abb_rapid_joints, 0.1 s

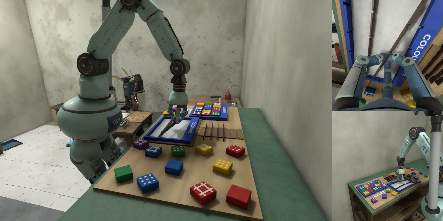R joints 5 32 113 3 33 9, 413 -36 57, -9 3 -100, 95 -29 -9, 0, tips 0 -10 145, 3 3 144, -7 3 144. Torso joints 284. Base. Camera 597 -852 366, -27 92 -29, 96 26 -5
MoveAbsJ [5.3,32.1,112.9,3.2,33.1,8.7], vmax, fine, tool0;
g_MoveTo 0.0;
Set_thumb [0.0,-9.9,145.0];
Set_index [3.3,2.7,144.2];
Set_middle [-6.6,3.5,144.2];
Set_torso [284.0];
Set_base [0.0,0.0,0.0];

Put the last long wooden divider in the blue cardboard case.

MoveAbsJ [5.3,32.5,112.5,3.1,33.4,3.4], vmax, fine, tool0;
g_MoveTo 24.5;
Set_thumb [0.0,12.1,129.9];
Set_index [-22.4,-13.3,120.6];
Set_middle [19.7,-11.2,121.6];
Set_base [-0.1,0.1,0.0];
